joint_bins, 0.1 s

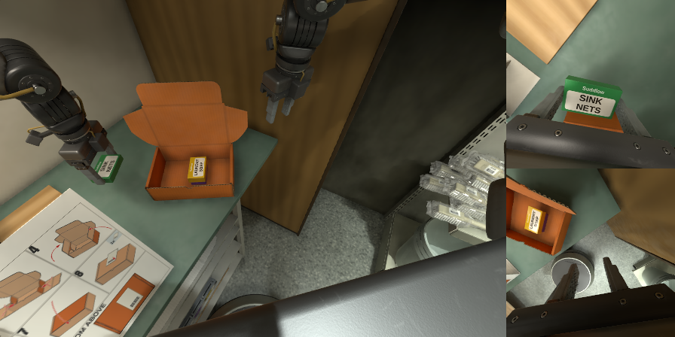R joints 122 25 -119 103 -63 22 -38, 543 -183 1027, 7 9 -99, 43 -90 -5, 43. L joints 106 30 -122 87 -67 16 44, 582 293 902, -1 0 -100, 98 -20 -1, 85. Torso joints 700. Base. Camera 123 -17 1388, 59 -14 -80, -23 -97 0

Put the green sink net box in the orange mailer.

128 128 128 128 128 128 128 101 127 117 130 127 128 128 138 172 128 128 128 128
